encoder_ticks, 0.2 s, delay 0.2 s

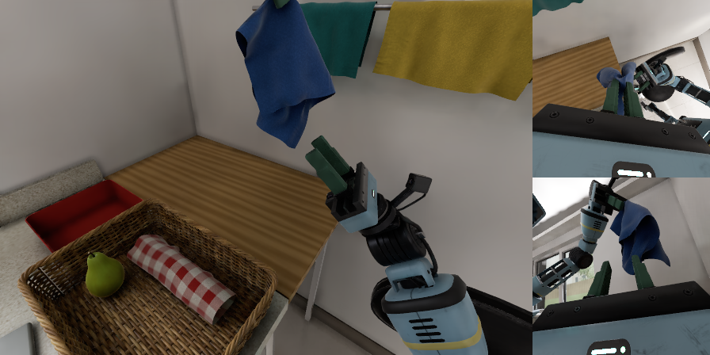R joints 51 9 -26 101 -34 37 89, 496 -8 1218, 13 70 70, 98 -18 0, 36. L joints 144 18 -71 61 108 -97 -2, 534 66 1411, 33 -43 -84, -83 -56 -4, 11. Torso joints 458. Base. Head 10 35. Camera 168 15 1392, 81 14 -57, 17 -99 0
2624,2155,1749,3201,1662,2469,3059,36,3686,2257,1235,2745,3275,949,2025,11,458,0,0,2048,2161,2446

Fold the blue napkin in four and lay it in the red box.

2628,2153,1747,3200,1666,2470,3062,36,3688,2255,1238,2741,3278,945,2020,6,458,0,0,2048,2160,2444
